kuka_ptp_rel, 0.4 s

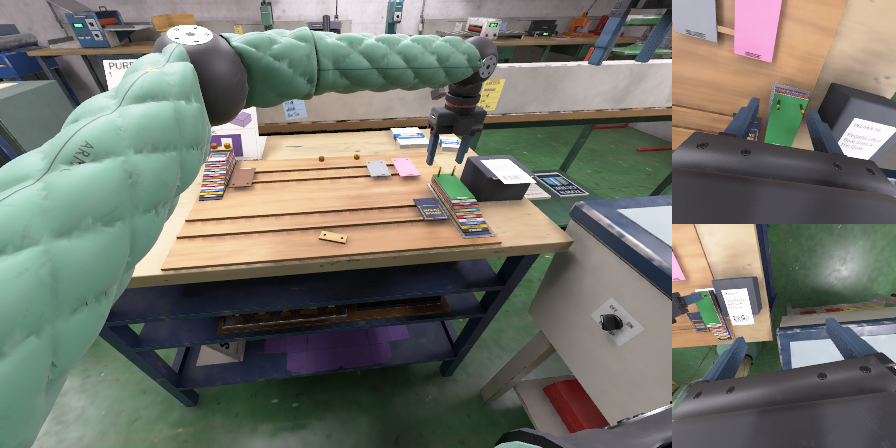R joints 0 113 14 92 114 -102 7, 598 -718 309, 0 0 -100, 0 -100 0, 110. L joints 106 -16 -95 68 108 -87 75, 669 -439 91, 0 0 -100, -13 -99 0, 66. Torso joints 471. Camera 142 -29 399, 74 -18 -65, -24 -97 -1

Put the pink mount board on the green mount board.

R: PTP_REL {A1 0.12, A2 -0.10, A3 -0.06, A4 0.06, A5 -0.07, A6 -0.03, A7 0.01}
L: PTP_REL {A1 -1.64, A2 0.48, A3 -0.88, A4 -8.47, A5 -0.87, A6 -1.54, A7 -8.73}
